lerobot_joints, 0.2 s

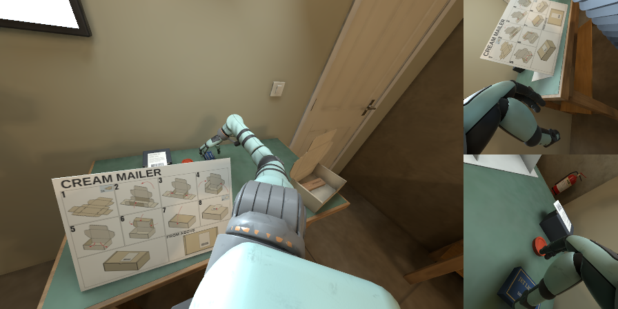R joints -4 62 37 65 121 -98 -55, 337 -671 67, 14 -15 -98, 75 66 1, 79, tips 13 -7 104, 18 85 106, 3 85 105. L joints 38 52 -26 118 104 -82 -17, 438 134 115, 22 -8 -97, -1 100 -8, 41, tips 12 -12 105, 18 -67 105, 3 -66 105. Torso joints 232. Base. Head -72 36. Camera 93 -85 569, 17 -77 -61, -94 -32 13
{"right_j1.pos": -3.8, "right_j2.pos": 62.2, "right_j3.pos": 36.9, "right_j4.pos": 65.4, "right_j5.pos": 120.9, "right_j6.pos": -98.2, "right_j7.pos": -55.0, "right_grip.pos": 98, "right_thumb_x.pos": 12.8, "right_thumb_y.pos": -6.7, "right_thumb_z.pos": 104.4, "right_index_x.pos": 17.9, "right_index_y.pos": 85.0, "right_index_z.pos": 105.6, "right_middle_x.pos": 3.4, "right_middle_y.pos": 84.9, "right_middle_z.pos": 105.1, "left_j1.pos": 38.0, "left_j2.pos": 51.8, "left_j3.pos": -26.3, "left_j4.pos": 118.2, "left_j5.pos": 104.1, "left_j6.pos": -82.0, "left_j7.pos": -17.5, "left_grip.pos": 51, "left_thumb_x.pos": 12.4, "left_thumb_y.pos": -12.4, "left_thumb_z.pos": 104.5, "left_index_x.pos": 18.1, "left_index_y.pos": -66.9, "left_index_z.pos": 104.9, "left_middle_x.pos": 3.2, "left_middle_y.pos": -66.1, "left_middle_z.pos": 105.3, "t1.pos": 232.1, "forward.pos": 0.0, "left.pos": 0.0, "turn_left.pos": 0.0, "pan.pos": -71.6, "tilt.pos": 35.6}

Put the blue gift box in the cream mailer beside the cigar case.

{"right_j1.pos": 2.5, "right_j2.pos": 63.9, "right_j3.pos": 33.6, "right_j4.pos": 57.3, "right_j5.pos": 121.5, "right_j6.pos": -101.3, "right_j7.pos": -60.1, "right_grip.pos": 98, "right_thumb_x.pos": 12.8, "right_thumb_y.pos": -6.9, "right_thumb_z.pos": 104.3, "right_index_x.pos": 17.9, "right_index_y.pos": 84.9, "right_index_z.pos": 105.7, "right_middle_x.pos": 3.4, "right_middle_y.pos": 85.6, "right_middle_z.pos": 104.7, "left_j1.pos": 37.9, "left_j2.pos": 51.9, "left_j3.pos": -26.2, "left_j4.pos": 118.4, "left_j5.pos": 104.2, "left_j6.pos": -82.0, "left_j7.pos": -17.5, "left_grip.pos": 52, "left_thumb_x.pos": 12.5, "left_thumb_y.pos": -12.6, "left_thumb_z.pos": 104.5, "left_index_x.pos": 18.1, "left_index_y.pos": -66.9, "left_index_z.pos": 104.9, "left_middle_x.pos": 3.3, "left_middle_y.pos": -66.6, "left_middle_z.pos": 105.0, "t1.pos": 232.1, "forward.pos": 0.2, "left.pos": -0.1, "turn_left.pos": 0.0, "pan.pos": -71.4, "tilt.pos": 35.6}
